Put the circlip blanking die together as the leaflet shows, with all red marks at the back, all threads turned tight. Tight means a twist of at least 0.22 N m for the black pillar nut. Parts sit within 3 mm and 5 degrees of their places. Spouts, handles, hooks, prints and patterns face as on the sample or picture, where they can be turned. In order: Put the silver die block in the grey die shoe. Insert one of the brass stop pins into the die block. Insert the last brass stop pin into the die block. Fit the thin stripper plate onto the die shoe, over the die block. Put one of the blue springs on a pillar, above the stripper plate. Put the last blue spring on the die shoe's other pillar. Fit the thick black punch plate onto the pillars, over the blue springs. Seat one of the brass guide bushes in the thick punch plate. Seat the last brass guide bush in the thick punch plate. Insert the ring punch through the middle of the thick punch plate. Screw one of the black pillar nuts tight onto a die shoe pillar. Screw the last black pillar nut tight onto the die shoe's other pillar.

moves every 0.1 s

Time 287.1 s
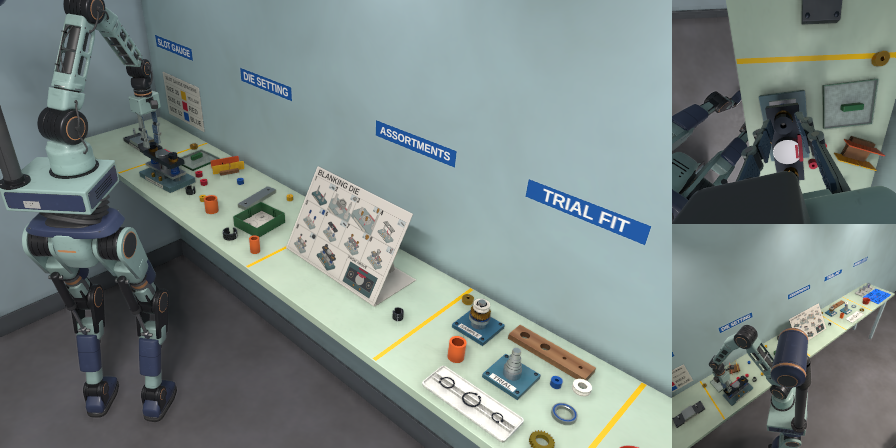C532 R323734774500600499547501588040e311599718

R499500499501445500500
R500500499500445500500
R500501498500445499500
R500501499500445499500
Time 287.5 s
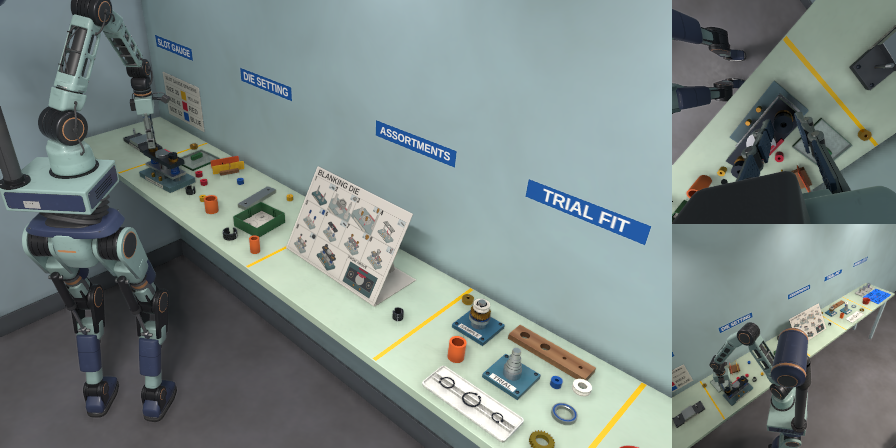C532 R323734774500600500467500595040e317599715

R500500499500445500500
R501499499500447500500
R501500499500456500500
R500500499500467500500
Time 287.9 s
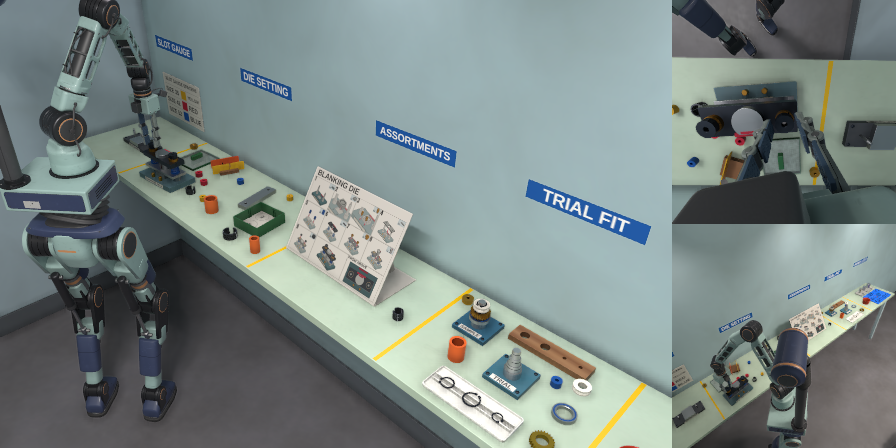C532 R323734773500600500411500546040e323600713

R500500500500481500500
hold
hold
R500500500500515500460
